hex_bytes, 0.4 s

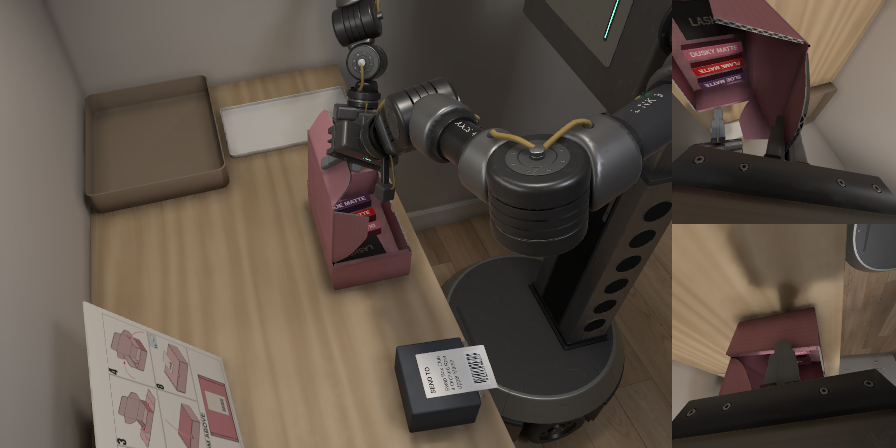R 15 887 928, -12 84 -52, 98 20 9, 0. L -32 729 767, -59 72 37, -81 -56 -19, 2. Camera 1770, -2 76 65, 100 3 0

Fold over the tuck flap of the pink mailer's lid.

8018017FF800800800FFF7ED7938054DA7F09E7FFC
